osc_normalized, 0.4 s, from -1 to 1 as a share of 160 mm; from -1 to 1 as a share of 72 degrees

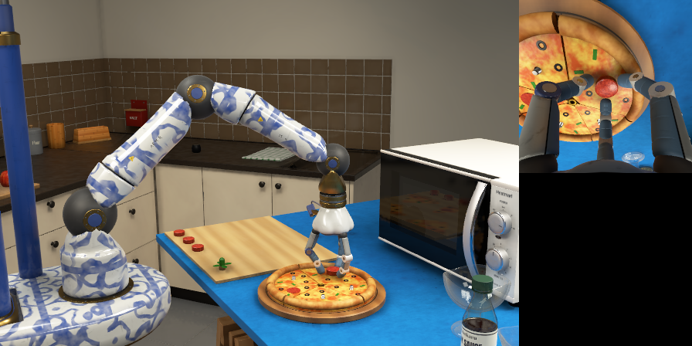R 563 -163 43, 1 0 -100, 89 -46 1, 38, tips 0 -27 147, 24 14 147, -23 14 147. Base. Camera -159 -1321 579, 41 88 -22, 90 -43 -2

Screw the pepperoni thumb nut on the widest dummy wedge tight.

[0.004, -0.007, -0.001, -0.010, 0.000, 0.666, 0.47, 0.000, 0.000, 0.000, 0.000, 0.000, 0.000, 0.000, 0.000, 0.000, 0.000, 0.000, 0.000]
